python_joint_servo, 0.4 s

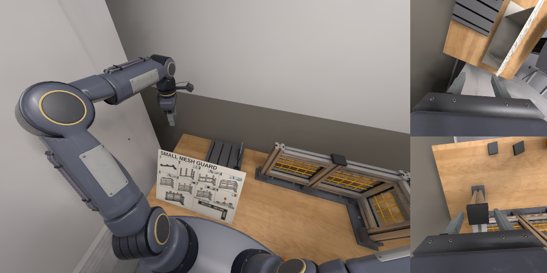R joints 42 32 -17 57 -3 75 126, 369 -659 303, 0 0 -100, 0 100 0, 70. L joints 21 20 26 81 -29 83 -64, 475 310 401, 0 0 -100, -95 -32 0, 60. Torso joints 577. Base. Camera 47 23 838, 63 20 -75, 31 -95 0
right.servo_j([0.731, 0.558, -0.294, 0.999, -0.045, 1.318, 2.190])
right.gripper.move(0.070)
left.servo_j([0.371, 0.340, 0.445, 1.421, -0.500, 1.446, -1.120])
left.gripper.move(0.060)
torso.move(0.577)
base.move(0.000, 0.000, 0.000)

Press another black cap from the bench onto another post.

right.servo_j([0.723, 0.372, -0.319, 1.218, -0.075, 1.272, 2.123])
